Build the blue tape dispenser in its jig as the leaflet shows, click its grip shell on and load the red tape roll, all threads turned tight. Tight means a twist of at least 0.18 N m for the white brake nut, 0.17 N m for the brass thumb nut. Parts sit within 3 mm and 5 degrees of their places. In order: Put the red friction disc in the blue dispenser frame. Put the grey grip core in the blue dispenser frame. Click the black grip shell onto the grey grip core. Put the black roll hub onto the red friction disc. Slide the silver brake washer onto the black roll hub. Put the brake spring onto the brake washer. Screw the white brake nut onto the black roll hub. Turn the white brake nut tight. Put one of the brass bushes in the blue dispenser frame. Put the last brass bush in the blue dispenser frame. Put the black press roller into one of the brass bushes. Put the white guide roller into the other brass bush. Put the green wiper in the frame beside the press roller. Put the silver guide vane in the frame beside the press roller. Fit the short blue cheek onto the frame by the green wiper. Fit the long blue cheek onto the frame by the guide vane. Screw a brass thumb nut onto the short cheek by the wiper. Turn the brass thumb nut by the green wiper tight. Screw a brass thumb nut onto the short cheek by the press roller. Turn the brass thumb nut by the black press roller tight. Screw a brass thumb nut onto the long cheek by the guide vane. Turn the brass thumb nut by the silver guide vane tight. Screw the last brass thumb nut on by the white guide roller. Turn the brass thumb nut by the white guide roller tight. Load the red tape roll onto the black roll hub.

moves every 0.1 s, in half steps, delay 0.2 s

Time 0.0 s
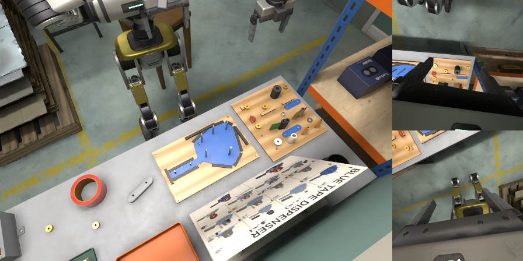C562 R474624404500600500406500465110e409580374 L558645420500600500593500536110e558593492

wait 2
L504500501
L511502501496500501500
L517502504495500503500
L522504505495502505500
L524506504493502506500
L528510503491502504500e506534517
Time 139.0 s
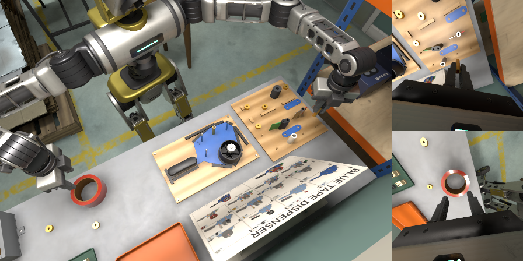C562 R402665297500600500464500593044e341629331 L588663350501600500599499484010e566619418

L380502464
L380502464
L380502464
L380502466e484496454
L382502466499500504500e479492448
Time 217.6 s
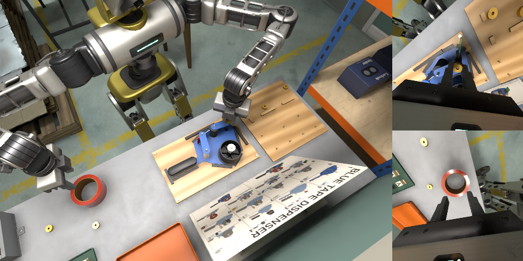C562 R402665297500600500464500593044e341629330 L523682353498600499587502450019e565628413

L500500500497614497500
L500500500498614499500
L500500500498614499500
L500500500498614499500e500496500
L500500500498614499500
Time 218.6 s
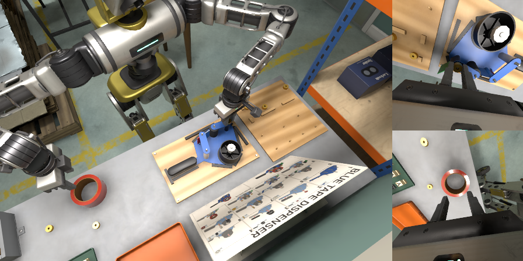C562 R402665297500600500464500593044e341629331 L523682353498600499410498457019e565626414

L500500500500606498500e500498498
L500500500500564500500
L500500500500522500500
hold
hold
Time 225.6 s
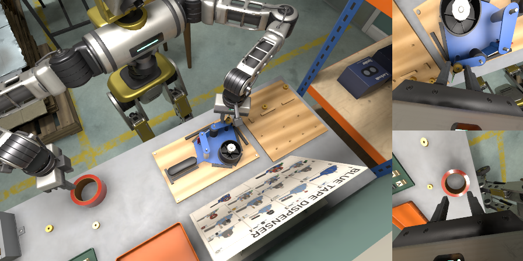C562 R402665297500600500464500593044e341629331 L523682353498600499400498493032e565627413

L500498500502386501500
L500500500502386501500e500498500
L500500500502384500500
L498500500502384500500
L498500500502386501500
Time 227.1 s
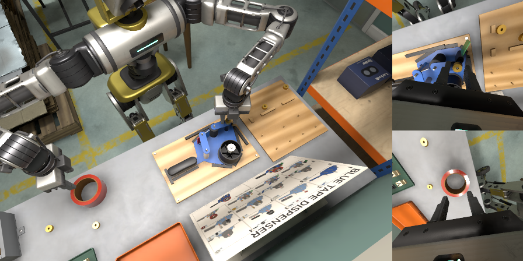C562 R402665297500600500464500593044e341629330 L523682353498600499597502525032e565628414

L500500500502384501500
L500500500502384501500
L500500500502384501500e500498500
L500500500502386501500
L500500500502386501500
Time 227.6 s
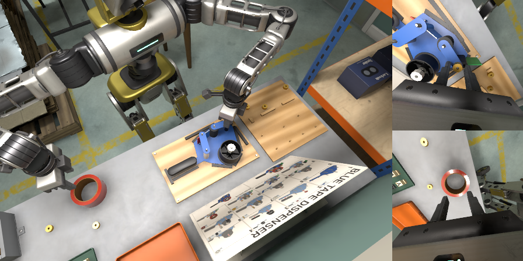C562 R402665297500600500464500593044e341629330 L523682353498600499522501598032e565628414

L500502500502392501500
L500500500502434500500
L500500500500478500500
L500500500500496500500
hold
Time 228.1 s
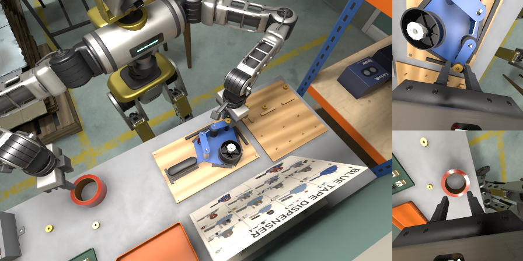C562 R402665297500600500464500593044e341629330 L523682353498600499441499581032e565629414

hold
L500500500498550499483e500492500
L500500500498600499500
L500500500498614499500
L500500500498614500500
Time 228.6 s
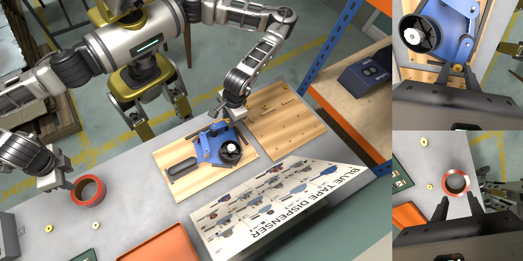C562 R402665297500600500464500593044e341629331 L523682353498600499474501597020e565628414

L500500500498616500500
L500500500498616499495e500492498
L500500500498614499500
L500500500498614499500
L500500502498616499500
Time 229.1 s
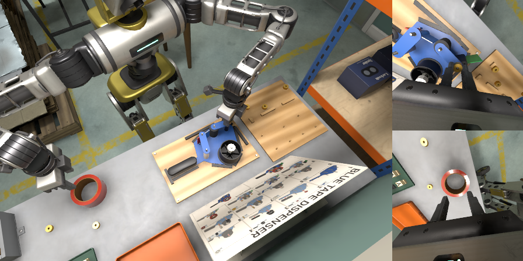C562 R402665297500600500464500593044e341629331 L523682353498600499574502567020e565627414

L500500502498616499500
L500500502498616499500e500496500
L500500502498616499500
L500500502498614499500
L502500501498614499500e500496500
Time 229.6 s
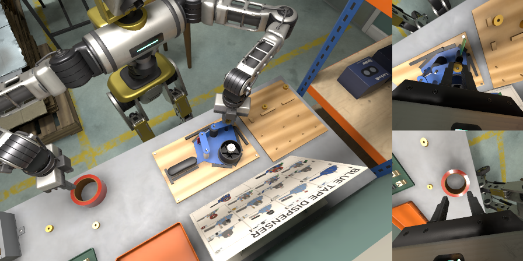C562 R402665297500600500464500593044e341629331 L523682353497600499593502463020e565628414

L502500501497616497500
L502500501497616497500
L502500501498614499500e500496500
L502500500498614499500
L502500500497616497500
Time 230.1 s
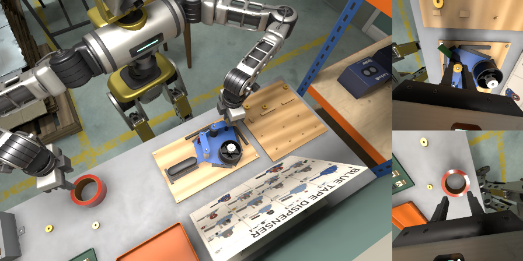C562 R402665297500600500464500593044e341629331 L523682353497600499509500400020e565627414

L502500500498616499500
L502500500498616499500e500492498
L502500500498614499500
L502500500498614499500
L502500500496616499500
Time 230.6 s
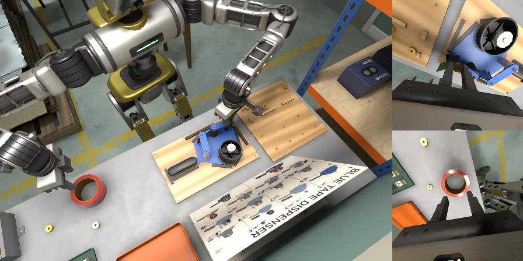C562 R402665297500600500464500593044e341629331 L523682353498600500421498438019e565627413

L502500500496616499500
L502500500498608499500e500496500
L500500500498566499500
L500500500500522498500
hold
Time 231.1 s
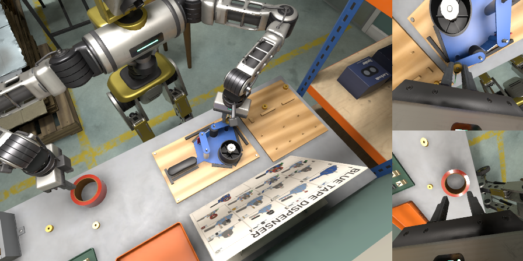C562 R402665297500600500464500593044e341629331 L523682353498600499407498538019e565626414

L500500500500500500500
L500500500500492500513
L500500500500450500500
L500500500502408501500
L500500500502390501500e500494498
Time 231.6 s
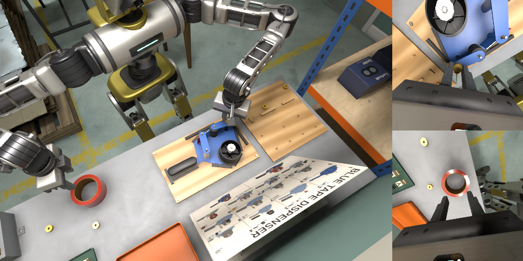C562 R402665297500600500464500593044e341629331 L523682353498600499403499524032e565627414

L500500500502384501500
L500500500502384500500
L500502500502386500500
L500500500502386501500
L500500500502384501500e500498500
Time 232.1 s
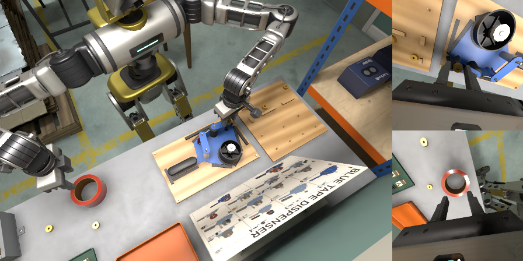C562 R402665297500600500464500593044e341629330 L523682353498600499434498425032e565627414

L500500500502384501500
L500500498502386501500
L500500500502384501500
L500500500502384500500e500498498
L500500500504386499500
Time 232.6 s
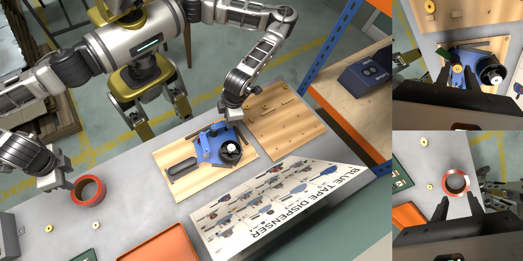C562 R402665297500600500464500593044e341629331 L523682353498600499537500407032e565628414

L500500500502386501500
L500500500502384501500e500500500
L500500502502384501500
L500500500502386501500
L500500500502386501500
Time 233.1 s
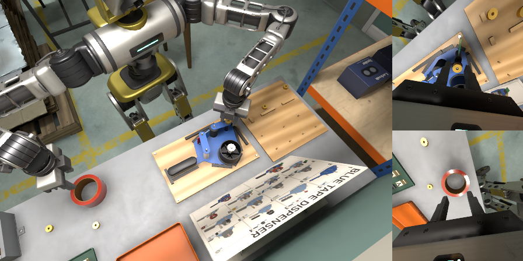C562 R402665297500600500464500593044e341629331 L523682353498600499600502492032e565627413

L500500500502384501500e500498500
L500500500502384500500
L500500500502384500500
L498500500502386501500
L500500500502386501500e500500500
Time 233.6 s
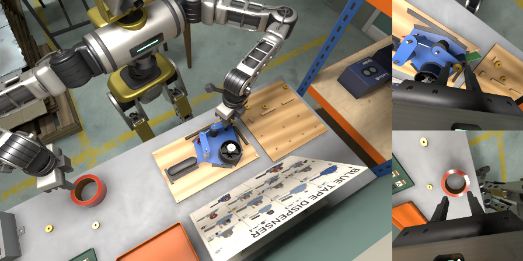C562 R402665297500600500464500593044e341629331 L523682353498600499561501579032e565628413

L500500500502384501500
L500500500502384500500
L500500500502394500500e500496498
L500500500500434500500
hold
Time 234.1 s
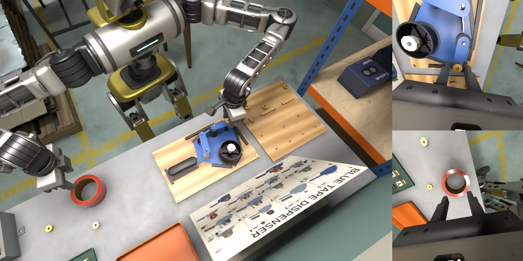C562 R402665297500600500464500593044e341629331 L523682353498600500450499586032e565628413

L500500500
L500500500500500500500
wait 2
L500500500500550500483
L500500500498598500500
L500500500498614500500
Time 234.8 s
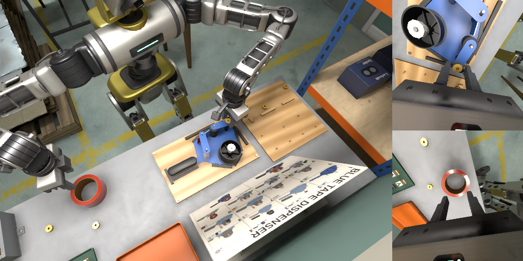C562 R402665297500600500464500593044e341629330 L523682353498600499454500589021e565628414

L500500500498616499500e500498500
L500500500498616499500
L500500500498616499495
L500500500498614499500e500492498
L500500500498614499500
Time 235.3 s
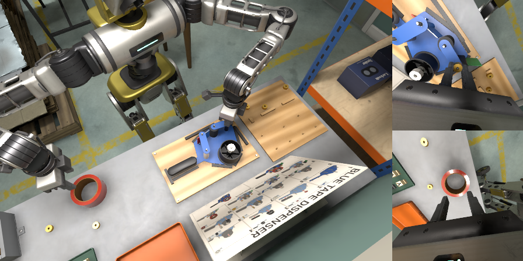C562 R402665297500600500464500593044e341629331 L523682353498600499559502581020e565628414

L500502500498616499500
L500502502498616499500
L500502502500616498500
L500502502500616498500e500496498
L500502502498614499500
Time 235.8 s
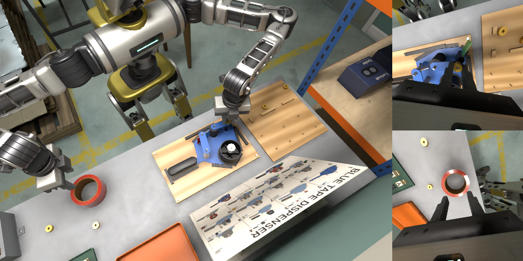C562 R402665297500600500464500593044e341629331 L523682353498600499599502484019e565628414

L502502501498614499500
L502502501498616499500
L502502501498616499500e500496500
L502502501498614499500
L502502500498614499500
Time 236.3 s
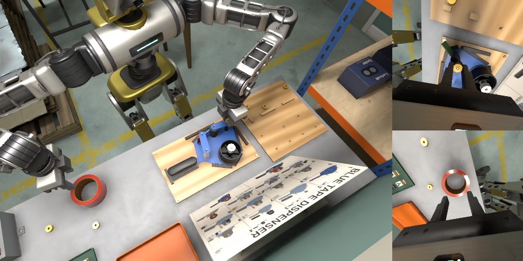C562 R402665297500600500464500593044e341629331 L523682353497600499530500405019e565627414

L502502500497616497500
L502502500497616497500e500496498
L502502500498616499500
L502502500498614499500
L502502500498614499500e500494498
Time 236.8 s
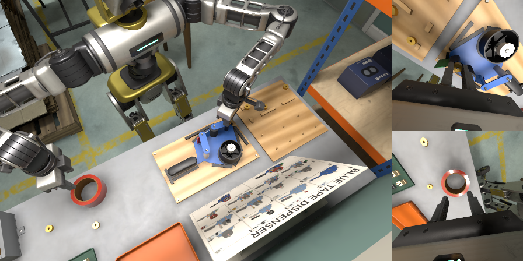C562 R402665297500600500464500593044e341629331 L523682353498600499436498423019e565627414

L502502500498616499500
L501502498498616499500
L501502498498608499500
L501502498498566499500
L500502498500522500500
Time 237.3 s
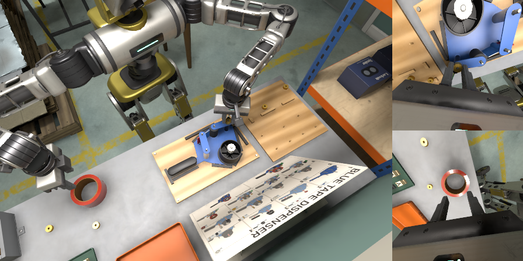C562 R402665297500600500464500593044e341629330 L523682354498600499405498531019e565627414

hold
hold
L500500500500500500500
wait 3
L500500498500452500513
L500502498500404500500
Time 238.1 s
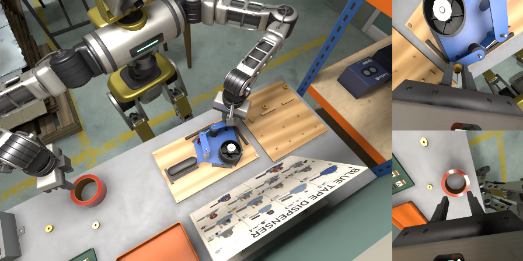C562 R402665297500600500464500593044e341629330 L523682354498600500408498540019e565627413

L500502500502390500500
L500500500502388501500e500500500
L500500500502388501500
L500500500502388501500
L500500500502390501500e500498500
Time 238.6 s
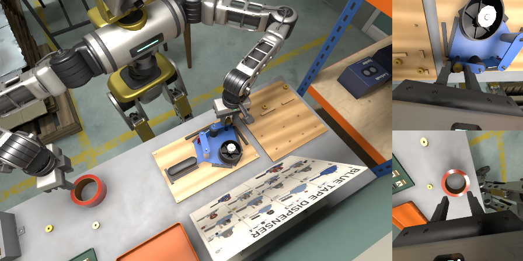C562 R402665297500600500464500593044e341629330 L523683353498600499411498454032e565628414

L502500500502390500500
L500500500502388500500
L498500500502388501500
L500500500502390501500e500496498
L502500500502390501500
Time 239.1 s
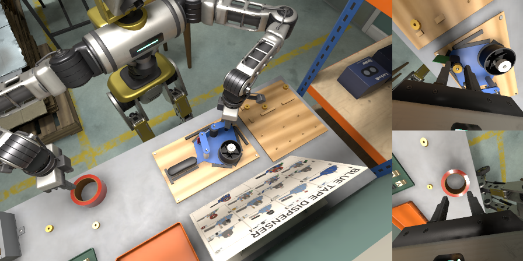C562 R402665297500600500464500593044e341629331 L523683353498600499487499401032e565628414

L500500500502388501500
L500500500502388501500
L500500500502390501500
L500500500502390501500
L500500500502388501500e500494500
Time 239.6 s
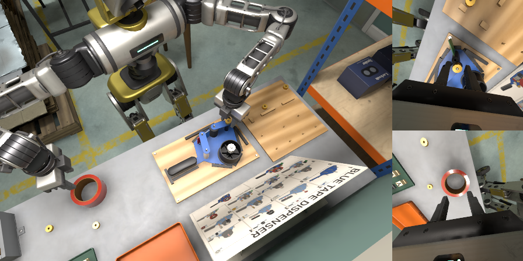C562 R402665297500600500464500593044e341630330 L523683353498600499586501450032e565629414

L500500500502388501500
L500500500502390500500
L500500500502390501500
L500500500502388501500
L500500500502388501500
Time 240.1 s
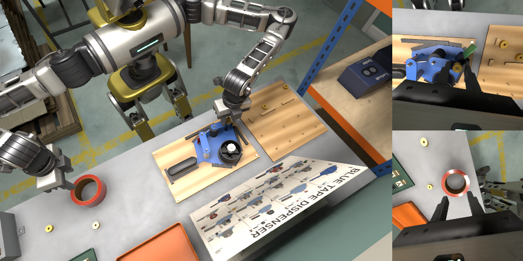C562 R402665297500600500464500593044e341629330 L523683353498600499586502551032e565629414

L500500500502390501500e500498500
L500500500502398501500
L500500500502436500500
L500500500500478500500
hold
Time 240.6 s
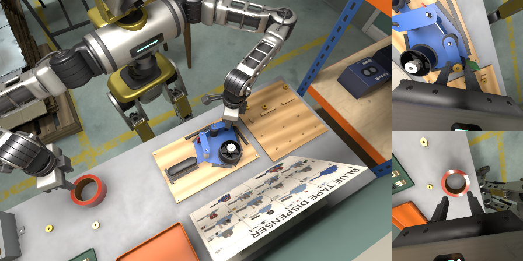C562 R402665297500600500464500593044e341629330 L523683353498600499504501600032e565629414

L500500500500500500500
hold
L500500500500508500467
L500500500500548500500
L500500500498592499500
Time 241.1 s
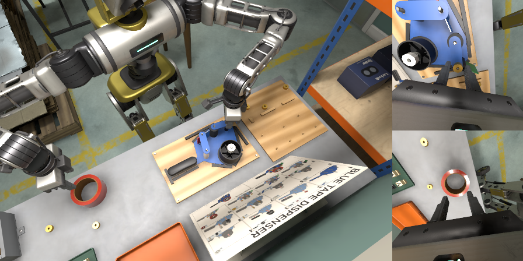C562 R402665297500600500464500593044e341629330 L523683353498600499502501600032e565630414

L500500500498610499500e500492498
L500500500498612499500
L500500500498614499500
L500500500498614499500
L500500500498612500500
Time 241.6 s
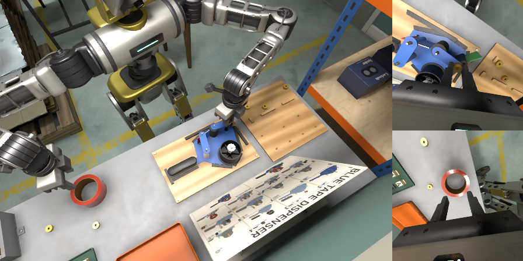C562 R402665297500600500464500593044e341629330 L523683353498600499585502553020e565629414

L500500502498612499500e500492500
L500500502498614499500
L500500502498614499500
L502500500498612499500
L502500500498612499500
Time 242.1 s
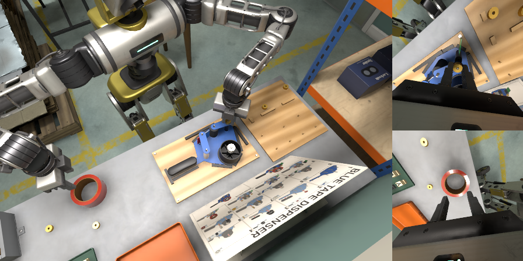C562 R402665297500600500464500593044e341630330 L523683353498600499586501450020e565628414

L502500501498614499500e500494500
L502500501497614497500
L502500500497612497500
L502500500498614499500
L502500500498614499500e500492498
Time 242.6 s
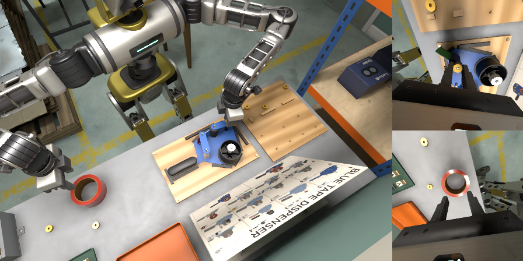C562 R402665297500600500464500593044e341629330 L523683353498600499496499400020e565628414

L500500500498612499500
L500500500498614499500
L500500502498608500500
L500500502498568500500
L500500502
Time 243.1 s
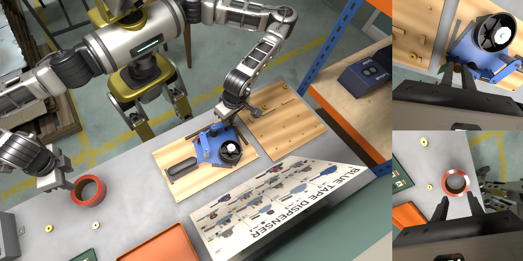C562 R402665297500600500464500593044e341630330 L523683353498600499411498454020e565628413

hold
hold
L500500502500544498500
L500500502500580498500e500494498
L500500500500558500500
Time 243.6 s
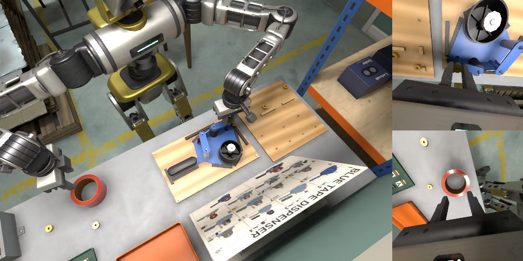C562 R402665297500600500464500593044e341630330 L523683353498600499403498476021e565628414

L502500500500520500500
hold
hold
L500500500500500500513
hold
hold
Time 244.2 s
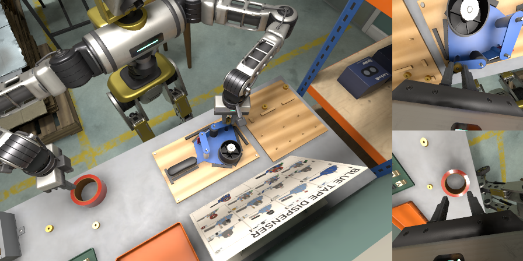C562 R402665297500600500464500593044e341629331 L523683353498600499400498502020e565627413

hold
L500488500
L502468501
L514454513500482500500
L530446536500450500500
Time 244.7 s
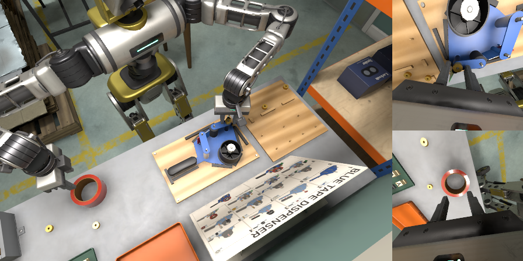C562 R402665297500600500464500593044e341629331 L523682353498600500400498502033e565627413

L544456553500426498500
L550480560502416500500
L550496560502412500500e508492581
L550502558502410500500
L546510552502412500500
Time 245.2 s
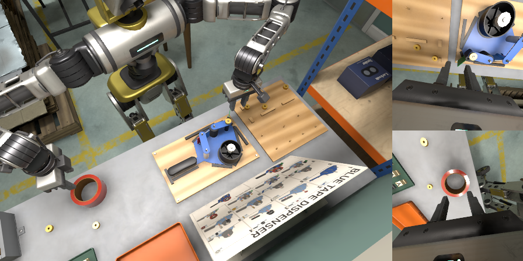C562 R402665297500600500464500593044e341629331 L534671365499600499416498446033e568622432

L541526549502412500500
L533548539502412500500
L518570524502412501500
L509574510500426500500
L503562503500452500500e499516504
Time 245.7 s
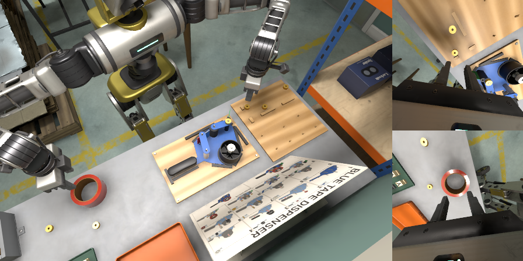C562 R402665297500600500464500593044e341629330 L545679378500600499486499401033e567626447

L500544500500474500500e499510496
Re500500500 L500530500e500504494
L500520500500498500500e500506498
Re501504498 L500512500e499504496
L500506500e500502498
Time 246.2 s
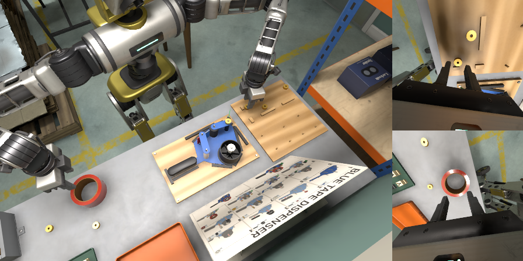C562 R402665297500600500464500593044e341629331 L545693379500600500519500402033e567629448

Le500502500
hold
hold
hold
hold
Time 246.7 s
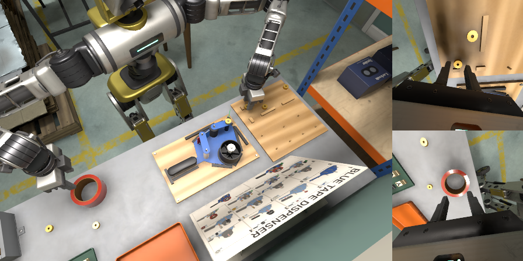C562 R402665297500600500464500593044e341629330 L545693379500600500519500402033e567629447

L500520500
L500536498
L500526498
hold
hold
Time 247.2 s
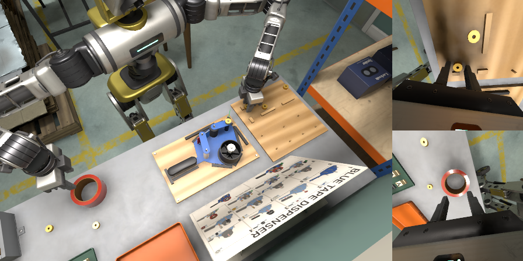C562 R402665297500600500464500593044e341629330 L545698379500600500519500402033e567631447

hold
L500500500500500500481
hold
hold
hold
L500488500
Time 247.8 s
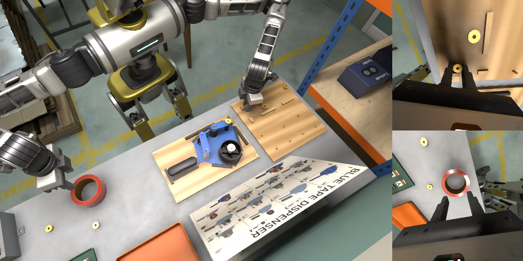C562 R402665297500600500464500593044e341629330 L545698379500600500519500402019e567631447

L500466500
L500434500
L500404500
L492400494502482500500
L479418483502450500500
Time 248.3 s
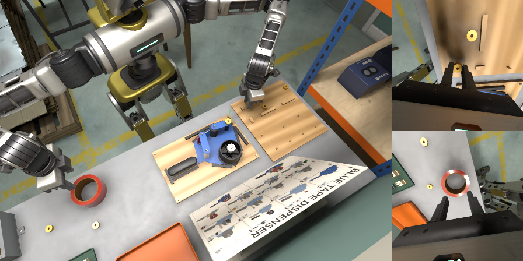C562 R402665297500600500464500593044e341629330 L545688379500600499519499402019e567627448

L470446472502424500500e506476459
L465470468500412500500e505480453
L463488468500406500500e502486452
L464498470500404500500
L466498470500404500500
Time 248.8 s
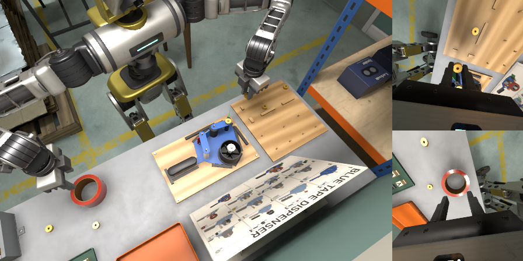C562 R402665297500600500464500593044e341629331 L538671373500600500571500430019e568621437

L466498470500406500500
L468500471500406502500
L468502471500404502500e493492456
L466500471500404500500e494488460
L466500471500404500500e492488461
